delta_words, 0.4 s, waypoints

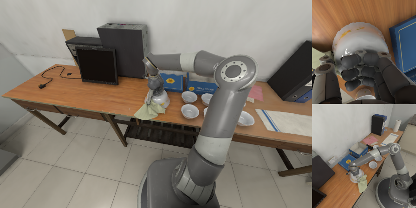R 6 546 595, 10 99 14, 60 -17 78, 45, tips 0 -99 173, 30 -27 114, 0 -30 115, -30 -26 114. Base. Head -5 48. Camera 1362, 0 74 67, 100 0 0

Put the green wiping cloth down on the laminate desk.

R right 4 down 10 away 12 cw 40 tipright 1 close 1t500506503i500500501m500506508r500500501 B500500500
